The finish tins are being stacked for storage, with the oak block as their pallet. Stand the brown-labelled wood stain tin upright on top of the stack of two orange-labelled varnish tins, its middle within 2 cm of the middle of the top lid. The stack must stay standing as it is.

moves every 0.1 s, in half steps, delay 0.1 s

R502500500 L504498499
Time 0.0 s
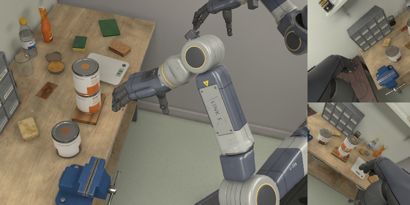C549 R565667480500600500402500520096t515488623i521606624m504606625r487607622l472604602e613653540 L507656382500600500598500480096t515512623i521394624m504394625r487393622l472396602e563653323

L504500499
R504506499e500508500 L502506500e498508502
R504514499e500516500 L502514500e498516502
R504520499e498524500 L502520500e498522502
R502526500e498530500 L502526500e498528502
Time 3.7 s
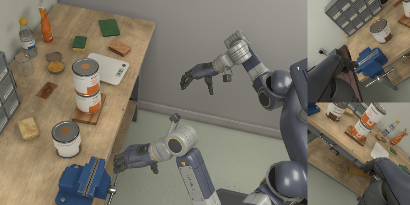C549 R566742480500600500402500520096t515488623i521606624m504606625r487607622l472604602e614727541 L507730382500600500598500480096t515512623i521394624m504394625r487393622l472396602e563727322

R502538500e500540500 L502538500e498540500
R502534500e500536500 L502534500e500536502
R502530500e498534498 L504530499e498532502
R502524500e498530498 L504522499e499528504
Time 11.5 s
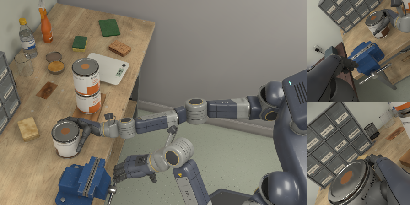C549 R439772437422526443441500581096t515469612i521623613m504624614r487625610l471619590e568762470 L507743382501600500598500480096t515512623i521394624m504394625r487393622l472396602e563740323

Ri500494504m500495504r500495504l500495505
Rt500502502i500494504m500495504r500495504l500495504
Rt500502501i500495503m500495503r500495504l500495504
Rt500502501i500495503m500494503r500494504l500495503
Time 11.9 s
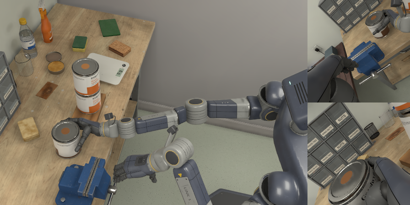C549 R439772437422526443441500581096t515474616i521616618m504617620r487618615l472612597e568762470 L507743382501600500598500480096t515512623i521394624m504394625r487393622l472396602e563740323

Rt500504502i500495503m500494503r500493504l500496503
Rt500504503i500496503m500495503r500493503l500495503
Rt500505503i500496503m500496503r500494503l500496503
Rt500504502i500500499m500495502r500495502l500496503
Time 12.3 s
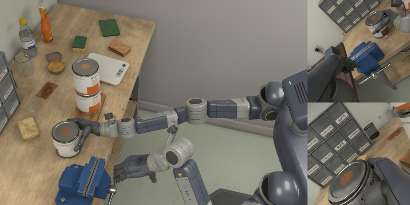C549 R439772437422526443441500581096t515480619i521612622m504609624r488609621l472605602e568762470 L507743382500600500598500480096t515512623i521394624m504394625r487393622l472396602e563740323

Rt500506503i500500499m500495501r500496501
Rt500505503i500501499m500495501r500495500l500497502
Rt500505502i500502498m500495500r500495500
Rt500500499i500502498m500494500r500495500
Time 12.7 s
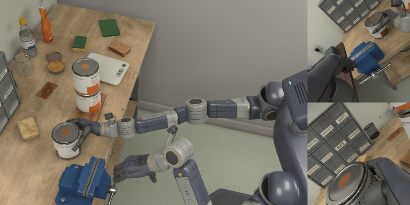C549 R439772437422526443441500581096t515482621i521610622m504604625r488603622l472602604e568762470 L507743382500600500598500480096t515512623i521394624m504394625r487393622l472396602e563740323

Rm500495500r500495500l501497502
Rt500508503i500493503m500498501r500498500
Rt500522506i500487504m500496501r500499500
Rt501535506i500482505m500492501r500495501
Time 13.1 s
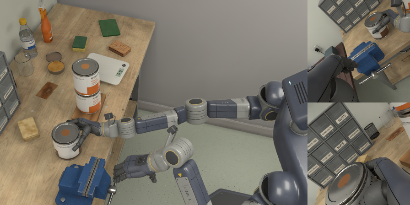C549 R439772437422526443441500581096t515484621i521607624m504600626r488600621l472599605e568762470 L507743382501600500598500480096t515512623i521394624m504394625r487393622l472396602e563740323

Rt501539505i500481505m500490500r500494501
Rm500490500r500493501
Rm500489500
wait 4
R503498506
hold
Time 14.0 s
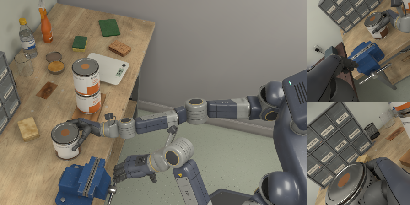C549 R439772437422526443441500581096t515486622i521606624m504600626r488599622l472599605e568762470 L507743382500600500598500480096t515512623i521394624m504394625r487393622l472396602e563740323

hold
hold
R506482501t501536504i499482504
R510462500
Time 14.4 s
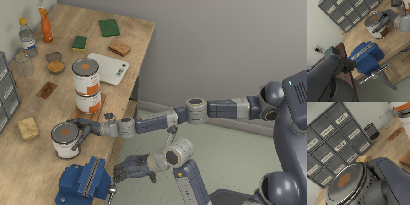C549 R439772437422526443441500581096t514486622i520606624m504600626r487599622l472599605e568762470 L507743382501600500598500480096t515512623i521394624m504394625r487393622l472396602e563740323

R512434500
R516412497500502502500t506535504
R520396500e494456511
R523384502498502502500
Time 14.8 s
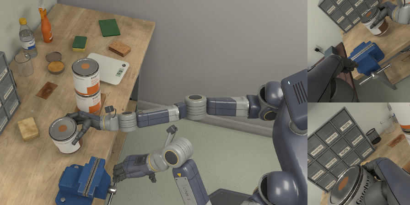C549 R440760437421526444442500582096t510487622i520603625m503599626r487599622l473599605e568760473 L507743382501600500598499480096t515512623i521394624m504394625r487393622l472396602e563740323

R522386508t508535504i501486503r501493501
R522390510500502500500
R521390516500504500500
R522388520
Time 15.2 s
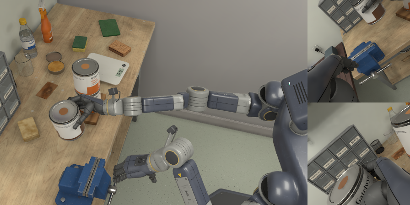C549 R444733439420526446444500583096t513487622i520603625m503599626r487599622l473599605e567747476 L507743382501600500598499480096t515512623i521394624m504394625r487393622l472396602e563740323

R524392528
R525394536500502502500t508535504e507442505
R523400548500504502500
R524406561500504500500
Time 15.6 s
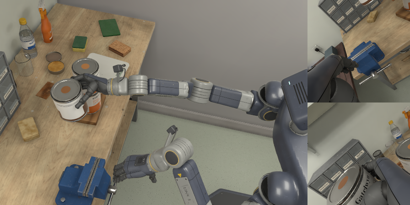C549 R447714445419526447445500584096t514487622i520603625m503599626r487598622l473599605e568738477 L507743382501600500598499480096t515512623i521394624m504394625r487393622l472396602e563740323

R524420573498504500500
R522432583
R520450594500502502500
R519468600500504502500
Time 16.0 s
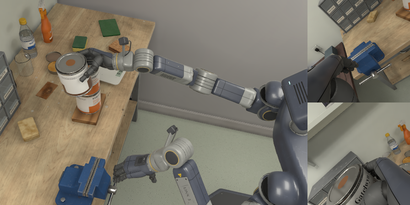C549 R451699462418526449447500585096t515487622i520603625m503599626r487598622l473599605e571730481 L507743382501600500598500480096t515512623i521394624m504394625r487393622l472396602e563740323

R517486603
R514498597498502500500e513506548
R511508581t505534504e512508542
R510512563500502500500
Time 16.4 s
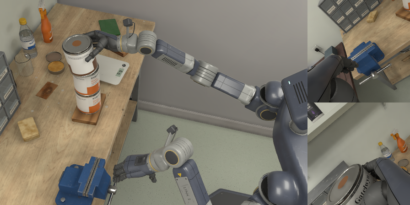C549 R453698485417526450449500586096t514487622i520603625m503599626r487598622l473599605e574730495 L507743382501600500598499480096t515512623i521394624m504394625r487393622l472396602e563740323

R508512543
R509508527
R508502511
R507498503
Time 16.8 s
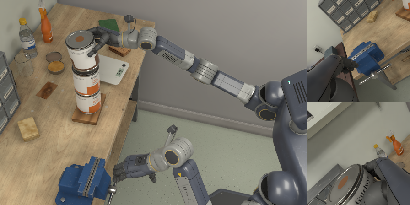C549 R453701492417526451449500586096t514487622i520603625m503599626r487598622l473599605e575733499 L507743382501600500598499480096t515512623i521394624m504394625r487393622l472396602e563740323

hold
hold
hold
hold
R508494499
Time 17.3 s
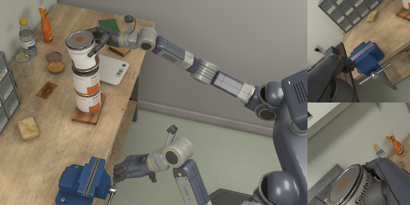C549 R453701492417526451449500586096t514487622i520603625m503599626r487598622l473599605e575733499 L507743382501600500598499480096t515512623i521394624m504394625r487393622l472396602e563740323

R509492496
R507494497
Rt506533504i500487503r500493501
hold
hold
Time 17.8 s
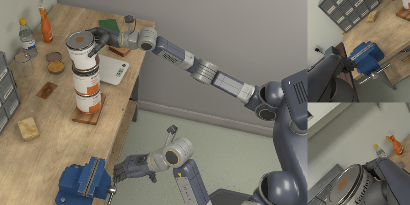C549 R453701492417526451449500586096t514487622i519603625m503599626r487598622l473599605e575733499 L507743382501600500598499480096t515512623i521394624m504394625r487393622l472396602e563740323

R508494500498502502500
R510498500497502507500
R511504502496500511500
R509506504496498511500
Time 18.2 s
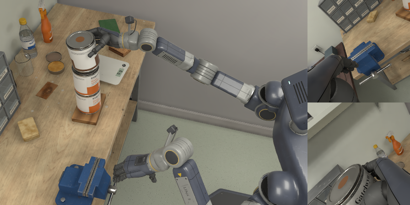C549 R454701491416524452450500587096t514487622i519603625m503599626r486598622l473599605e575735501 L507743382501600500598499480096t515512623i521394624m504394625r487393622l472396602e563740323

R509504504496500511500
R511502502494500511500
R510504500496500509500
R510504500497500507500
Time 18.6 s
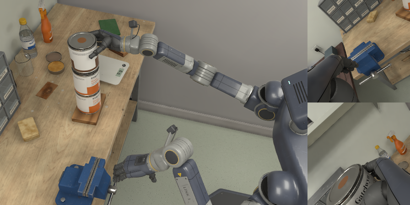C549 R454703492414516451450499587096t514487622i519603625m503599626r486598622l473599605e576741505 L507743382501600500598499480096t515512623i521394624m504394625r487393622l472396602e563740323

R508504500499500504500
R506500501
R506500499
R506500499
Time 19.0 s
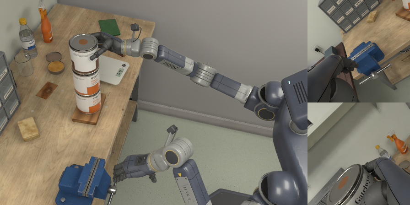C549 R455705493414513451450498587096t514487622i519603625m503599626r486598622l473599605e576745507 L507743382501600500598499480096t515512623i521394624m504394625r487393622l472396602e563740323

R506500499t505532504i501488503
R504500501
R504502501498500500500
R504504501
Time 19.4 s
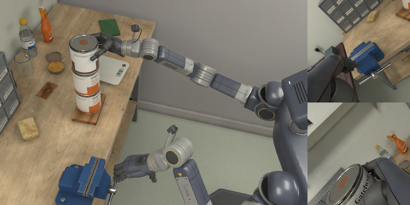C549 R455706492414512451450498587096t515487622i520603625m503599626r486598622l473599605e576745507 L507743382500600500598500480096t515512623i521394624m504394625r487393622l472396602e563740323

R504496501500500500500
hold
hold
R504494501
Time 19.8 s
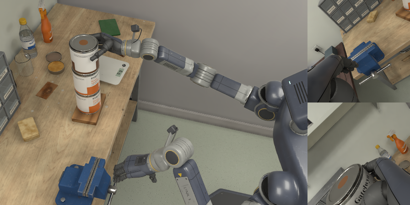C549 R455706492414513450450498586096t515487622i520603625m503599626r487598622l473599605e576745507 L507743382501600500598500480096t515512623i521394624m504394625r487393622l472396602e563740323

hold
R504494499t503532504m500490501r501493501
R504498499t502520504i501493502m500493500r500495501
Rt501505501i500498500m500498500r500499500
Rt500499500i500501500m500501500r500501500l500501500
Rt500498499i500503499m500502500r500502500l500502499
R504498499t501498499i500504498m500504500r500503500l500503498
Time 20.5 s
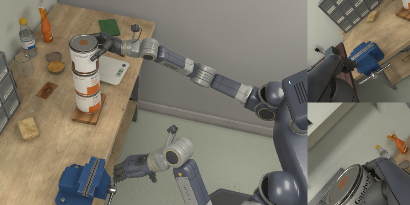C549 R455706493414512450450498587096t514484621i519604625m503600626r486599622l472599605e576745507 L507743382500600500598500480096t515512623i521394624m504394625r487393622l472396602e563740323

Rt501497499i500506497m501507499r500507500l500505497
Rt500491495i501513492m501514494r501516494l499515490
Rt500487492i502523483m501519489r501518490l499518487
Rt501489492i501517488l499514489
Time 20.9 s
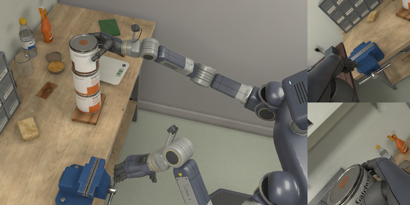C549 R455705492414512450450498586096t515478618i520613620m504611622r487611619l472608600e576745507 L507743382500600500598500480096t515512623i521394624m504394625r487393622l472396602e563740323

Rt500494495i501507495m500509494r500508494l499507494
Ri500499501m500504497r500506496l499504496
Rl499504496
R507498503
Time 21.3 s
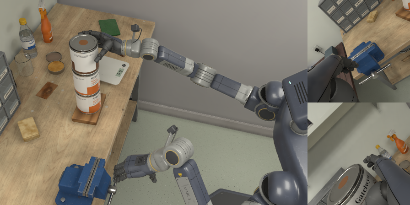C549 R455706492414512450450498586096t515469612i521624612m504624614r487624610l472618592e576745507 L507743382501600500598500480096t515512623i521394624m504394625r487393622l472396602e563740323

R518498509
R534496518
R548494526
R557494532
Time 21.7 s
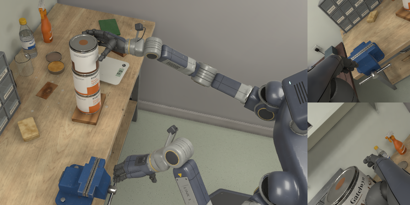C549 R460705495414512451450498587096t515469612i521624612m504624613r487625610l471619590e578747510 L507743382501600500598500480096t515512623i521394624m504394625r487393622l472396602e563740323

R568492538
R573492541e543520553
R566492536
R555494530
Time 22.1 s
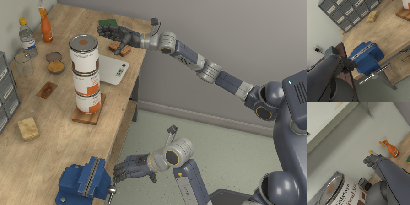C549 R474704503414512451450498587096t515469612i521624612m504624613r487625610l471619590e585752521 L507743382501600500598500480096t515512623i521394624m504394625r487393622l472396602e563740323

R541494521
R525496514
R513498504
hold
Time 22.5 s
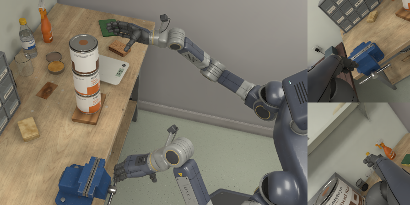C549 R481703507414512451450498587096t515469612i521624612m504624613r487625610l471619590e591754526 L507743382500600500598500480096t515512623i521394624m504394625r487393622l472396602e563740323

R502498500
hold
hold
hold
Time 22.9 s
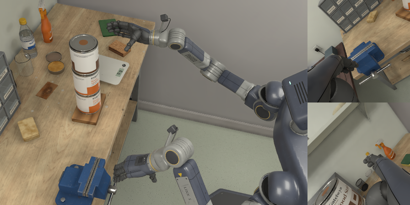C549 R481703507414512450450498587096t515469612i521624612m504624613r487625610l471619590e591755526 L507743382500600500598500480096t515512623i521394624m504394625r487393622l472396602e563740323

hold
hold
hold
hold
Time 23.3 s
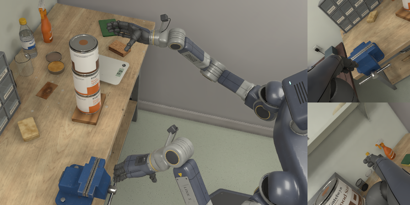C549 R481703507414512450450498586096t515469612i521624612m504624613r487625610l471619590e591755526 L507743382500600500598500480096t515512623i521394624m504394625r487393622l472396602e563740323

done
